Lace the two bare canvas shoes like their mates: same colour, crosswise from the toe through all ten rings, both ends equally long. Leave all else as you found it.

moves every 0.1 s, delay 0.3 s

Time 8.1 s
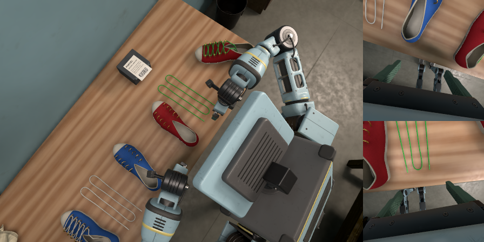C579 R546762316500600500548500588110e598719371 L498751240500600501548500588110e478708166

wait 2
L503501501500499498500
L507502503501498496500
L511502504502496494500
L515503505503494491500
L519503507503493489500e499504500
L524502509503491486500e499503499
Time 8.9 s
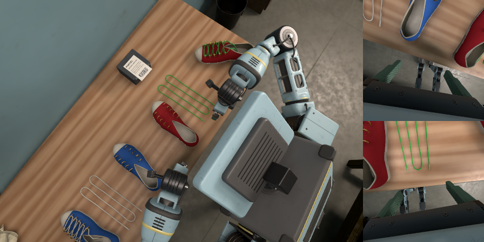C579 R546762316500600500548500588110e598719371 L499752240503600501547498588110e477709166

L528500510503489483500e499504499
L530499511502486480500e498508498
L533496513501484477500e498508499
L535491515500482475500e498508499
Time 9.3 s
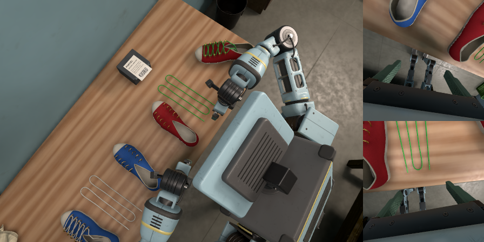C579 R546762316500600500548500587110e598719371 L508753243519598507535487593110e477710166

L535486516498480472500e498510500
L534481517496479469500e498511500
L531476519494477467500e498512498
L527472522491475464500e498514499
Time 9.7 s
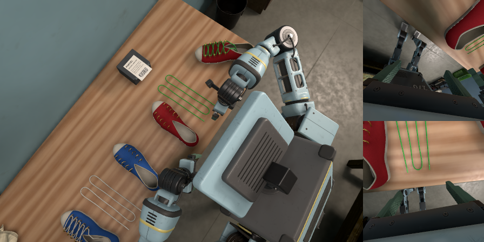C579 R546762316500600500548500587110e598719371 L520751248544588515510479597110e476713166

L521468524488474461500e498515497
L513466526485474459500e498514498
L504465528482475457500
L494467530478475455500
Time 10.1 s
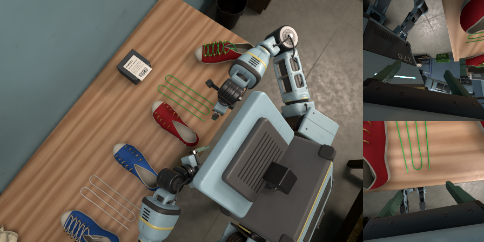C579 R546762316500600500548500587110e598719371 L535742256573561529469492595110e475718166

L483471531475475453500
L474478532473475451500
L466488532472476449500
L455494532473476451500
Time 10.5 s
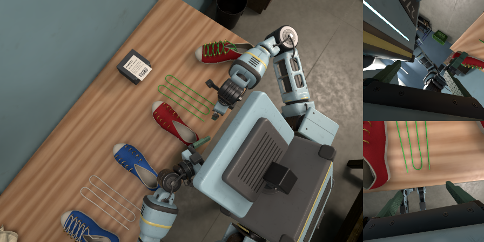C579 R546762316500600500548500587110e598719371 L538725270583515554447552567110e474725165

L442495533475475455500
L434497530476474457500
L432504524478474457500
L432511518479474458500e500494501
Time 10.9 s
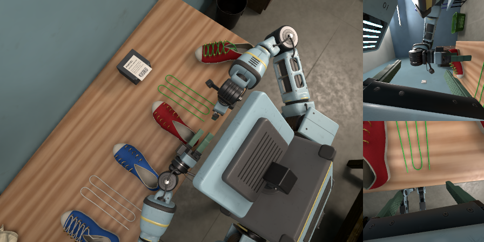C579 R546762316500600500548500588110e598719371 L523719284558490581491598519110e474731164

L435517511480474458500e500493501
L440522503480475459500e500493501
L446525496481475460500e500494500
L455529491482476461500e500493501
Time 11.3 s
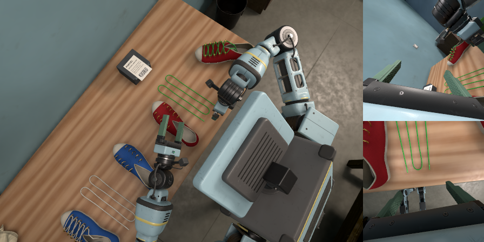C579 R546762316500600500548500587110e598719371 L493720295516497599553585494110e474728165

L464529486483476462500e501491501
L472530481484477463500e500492501
L480528478484478465500e500491501
L488530476484480467500e500494502
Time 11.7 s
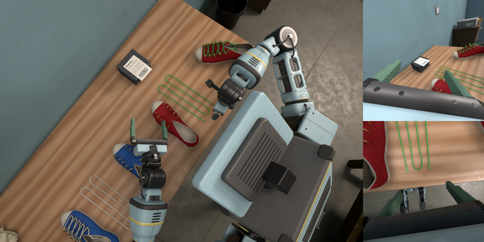C579 R546762316500600500548500587110e598720371 L470732294486527595593536504110e474725165

L495520476486481470500e500492502
Re501499500 L500521475485482472500e500494502
L505517476486484474500e501492502
L508513477486486476500e501493501
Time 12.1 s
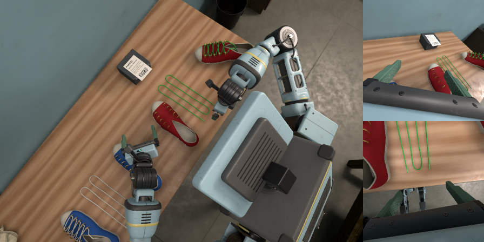C579 R546761316500600500548500587110e598719371 L461744285480559578593488534110e475722165

L510508478487487478500
L512506480488489480500
L512503482490491483500
L511502484491492486500
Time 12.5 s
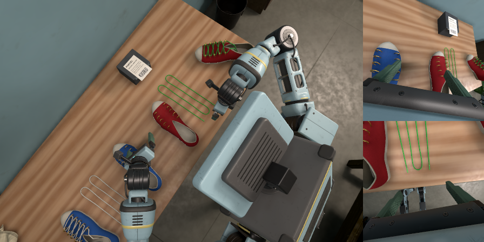C579 R546762316500600500548500587110e598719371 L462752275489578561574466558110e475719165

L510501485491493488500
L509500488492495489500
L507499491494496492500
L505498493496497494500
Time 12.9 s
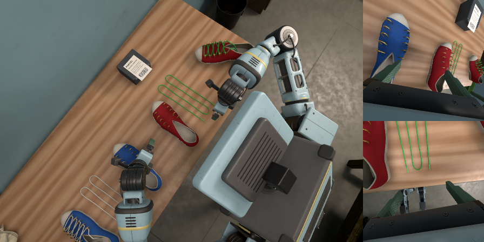C579 R546762316500600500548500587110e598719371 L467754266506589545550459576110e475718166

L503499495498498496500
L501500498499499498500
hold
hold
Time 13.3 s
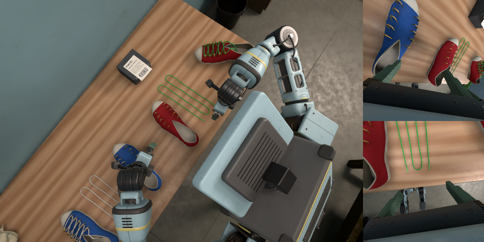C579 R546762316500600500548500587110e598719371 L471753261515592536539461583110e475717166

hold
R500500498499501500500
R500500494497502500500
R499500490495503499500
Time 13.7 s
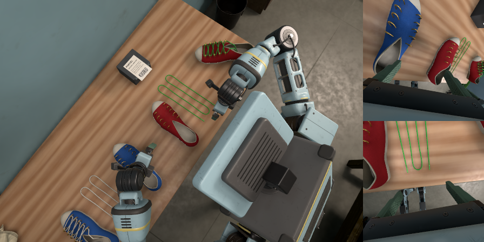C579 R546762316500600500548500587110e598719371 L471753261516592536537461584110e475717166

R499499486492504499500
R498498481490506498500e497501500
R499497477488508497500e497498499
R498496473486510497500e497499499
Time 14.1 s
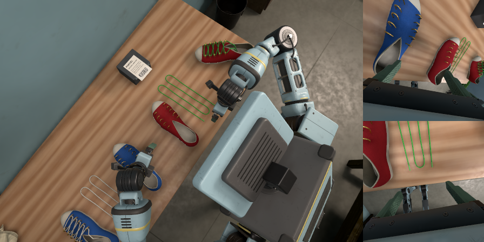C579 R546762314501600496551503586110e598719371 L471753261516592536537461584110e475717166

R497493470484512496500e496501499
R497489467482513494500e495501499
R496486464480515492500e495501499
R494482462478517490500e495501499
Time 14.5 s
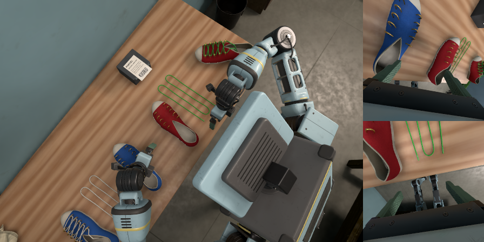C579 R545760304503598478561516577110e596719370 L471754261516592536537461584110e475717166

R492477461476518488500e494501498
R490471461475520486500e493503498
R487466462474522483500e493503498
R483461465473523480500e494501498
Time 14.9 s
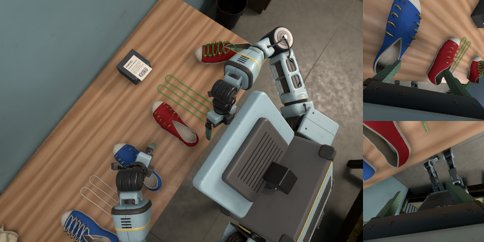C579 R543753286505584445582528550110e593719369 L471753261516592536537461584110e475717166

R479458470472523476500e492502497
R473454475471523473500e491503497
R468452480470524470500e491503497
R462453488469525467500e492503498 Le500498501
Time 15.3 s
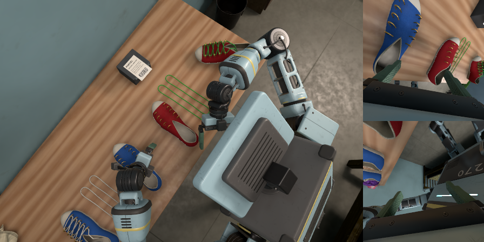C579 R536737270501555416599513509110e590720368 L471754261516592536537461584110e475717166

R457455496468524465500e492504498
R451460504467523463500e491504497 Le500501500
R447466511467523461500
R445474519466522459500
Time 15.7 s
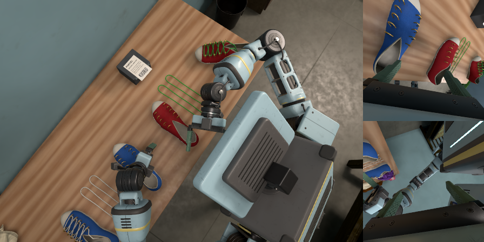C579 R521716262482516403590463478110e586720367 L471753261516592536537461584110e475717166

R444483525465521458500
R445493529466521458500
R449502531466521458500
R455511531467520459500
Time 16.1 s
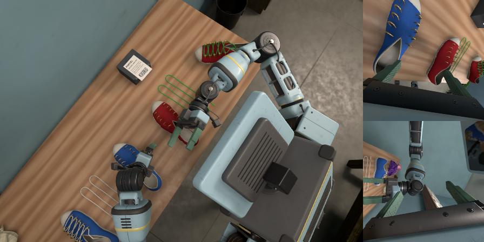C579 R497703268450488414542410488110e582722365 L471753261516592536537461584110e475717166

R461520531468520459500
R469527530469520460500e492498496
R477534528470521461500e492499496 Le500499501
R485540525472521461500
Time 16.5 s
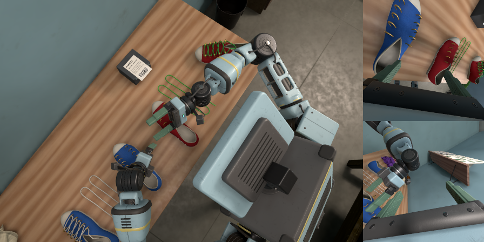C579 R476705282419493441483407534110e578721363 L471753261516592536537461584110e475717166

R493542521474521462500
R501543517476521464500
R509543513478521465500e494495495
R516541510481520466500e495492495
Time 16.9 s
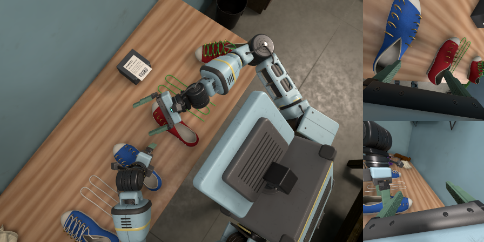C579 R467721294409525466458453578110e575719361 L471753261516592536537461584110e475717166

R522537507484519467500e496493496
R527533504487518469500e495493495
R530525501489517471500
R532521500492516473500
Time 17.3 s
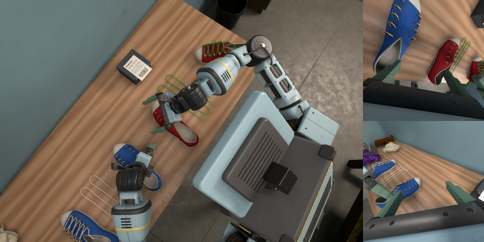C579 R473739300424562480475501597110e572717359 L471754261516592536537461584110e475717166

R532514499494514475500
R531510499496512477500
R530507499497510480500
R529505499498509482500e500490497
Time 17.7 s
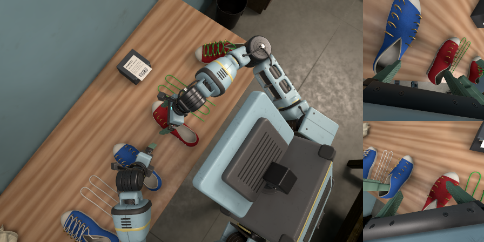C579 R486750300451586485506520598110e570715357 L471753261516592536537461584110e475717166

R526502499499508484500e499492497
R522501499500507486500e498495497
R519501499500506488500
R516500499500505490500
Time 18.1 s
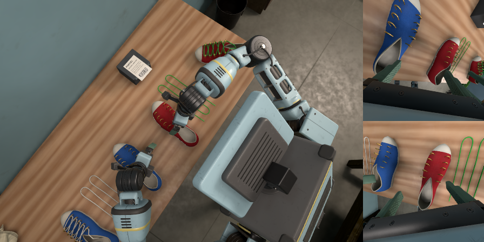C579 R499752300476596487528519594110e570712356 L471753261516592536537461584110e475717166

R512498499500503493500
R508499500500502495500
R504499500500501497500
R501500500
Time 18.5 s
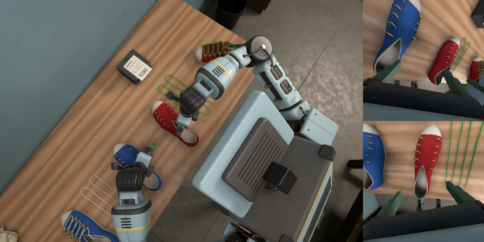C579 R507752300492599489539514591110e569710355 L471753261516592536537461584110e475717166

hold
hold
R500500500500500500460 L501500500500500500460
R500500500500500500460 L501500500500500500460
R500500500501500500460 L500500500500500500460
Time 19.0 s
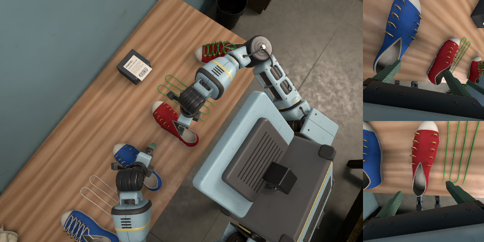C579 R509752300495599489541512591110e569709355 L471753261516592536537461584110e475717166

R500500500500500500460 L500500500500500500460
R500500500500500500460 L500500500499500500460
R500500500500500500469 L500500500499500500465
hold
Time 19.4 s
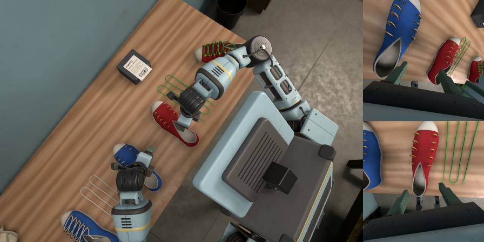C579 R509752300495599490541511591068e569709355 L471753261516592536537461584073e475717166

L500500500
hold
hold
B501501496
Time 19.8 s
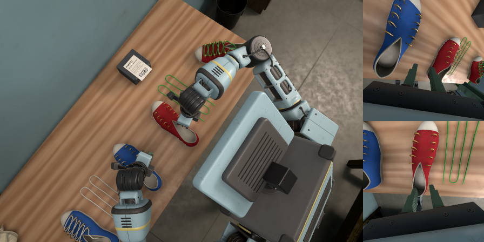C579 R509752300495599489541512591030e569709355 L471753261516592535537462584030e475717166

B503505484
B506510468
R499501500 B508515452
B511518441
B512520436
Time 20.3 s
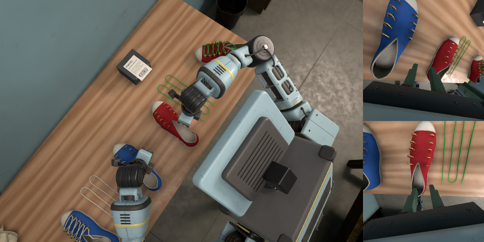C579 R510752302495599489544512589030e570709355 L471753264517592534540462583030e473717168

B512520435
B512518439
B510516447
B507512460
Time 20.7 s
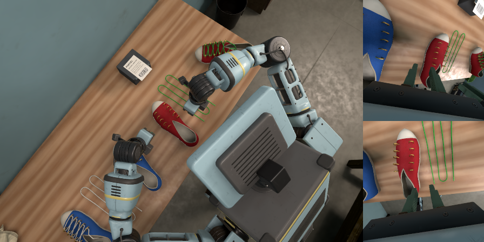C579 R517752313493599491559512580030e585709354 L472753283523592531555462574030e458717187

B504507476
hold
hold
L501500500501500500500
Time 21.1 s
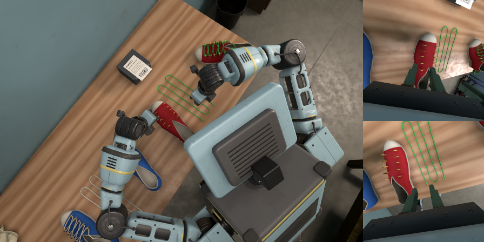C579 R524752322492599492570512570030e599709352 L475754299528592527565462566030e446717208

L500500500
hold
hold
hold
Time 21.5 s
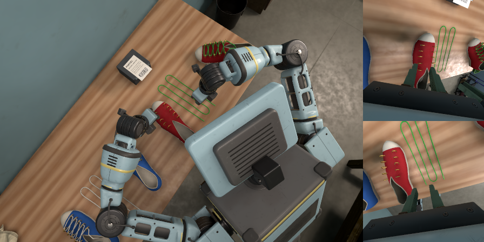C579 R525752322492599492570512570030e600709352 L476753299528592527565461565030e445717209

R500501506499498501496 L508501502499499501500
R501502514497495502500 L517503504497498502500
R502503526495492503500 L530506508494497504500
R502505536493489504500 L541510511492496506500
R502506541491487505500 L545516512492495506500e516487537
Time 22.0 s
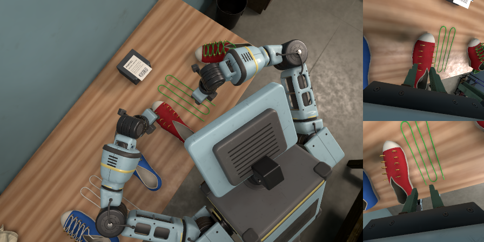C579 R525752323491599491570512571026e601710352 L477754299527592527565462566030e446717210

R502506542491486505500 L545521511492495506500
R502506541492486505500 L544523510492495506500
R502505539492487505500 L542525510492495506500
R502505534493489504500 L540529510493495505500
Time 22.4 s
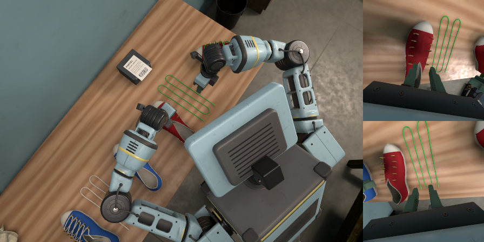C579 R525754334489597481559522578026e606717355 L490757303519596520564472572030e451712223

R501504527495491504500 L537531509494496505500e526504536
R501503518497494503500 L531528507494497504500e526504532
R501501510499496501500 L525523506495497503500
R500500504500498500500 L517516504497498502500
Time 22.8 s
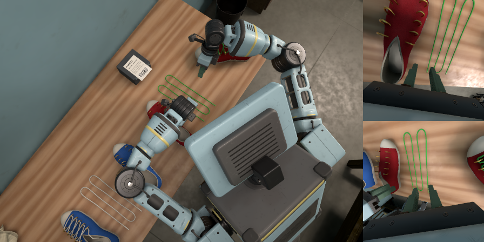C579 R526756354487592463538539584026e605723356 L511770308508599508559489580030e461711242

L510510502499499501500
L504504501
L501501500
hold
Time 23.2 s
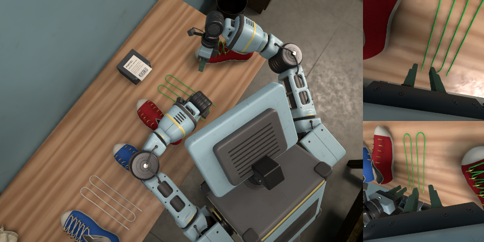C579 R527757359487591460531542585026e603724355 L523780311502600500556499583030e471714253

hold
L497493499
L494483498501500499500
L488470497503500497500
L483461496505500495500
